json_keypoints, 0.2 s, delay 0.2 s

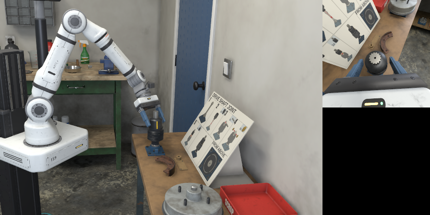R 498 264 146, 62 -21 -75, -32 -95 0, 78. Camera 1177 -907 648, -46 83 -30, 87 50 4
{"arm": {"points": [423.2, 289.2, 236.7, 513.5, 309.8, 146.1, 482.3, 217.3, 146.6]}}

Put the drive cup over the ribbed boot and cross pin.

{"arm": {"points": [389.6, 301.6, 281.7, 479.8, 322.2, 191.2, 448.7, 229.7, 191.6]}}
